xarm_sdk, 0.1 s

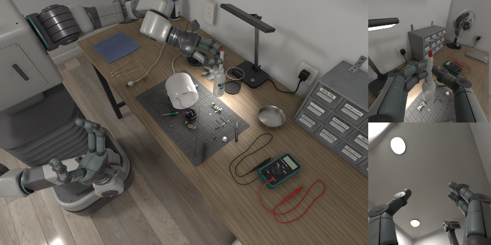R 580 119 417, 1 -2 100, -50 87 2, 75, tips 0 -46 146, 12 46 147, -12 45 147. L 485 621 304, 76 55 -34, 59 -81 1, 5, tips 0 12 146, 12 -11 146, -12 -10 147. Camera 896 172 801, -46 33 -82, 61 79 -3
right.set_servo_cartesian([579.9, 119.2, 417.1, 1.3, 0.0, 30.0])
right.set_gripper_position(502)
right.move_thumb(0.0, -46.1, 145.7)
right.move_index(11.5, 45.6, 146.9)
right.move_middle(-11.5, 45.5, 147.0)
left.set_servo_cartesian([484.8, 621.4, 304.1, 178.9, -69.9, 37.1])
left.set_gripper_position(37)
left.move_thumb(0.0, 12.0, 145.6)
left.move_index(11.5, -11.2, 146.3)
left.move_middle(-11.5, -9.9, 147.0)

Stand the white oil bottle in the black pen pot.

right.set_servo_cartesian([579.7, 119.2, 417.1, 1.3, 0.0, 30.0])
right.set_gripper_position(505)
right.move_thumb(0.0, -46.3, 145.7)
right.move_index(11.5, 45.2, 146.9)
right.move_middle(-11.5, 45.5, 147.2)
left.set_servo_cartesian([468.8, 665.2, 289.0, 180.2, -69.6, 44.8])
left.set_gripper_position(0)
left.move_thumb(0.0, 1.2, 141.2)
left.move_index(11.5, -4.1, 143.4)
left.move_middle(-11.5, -0.4, 143.2)
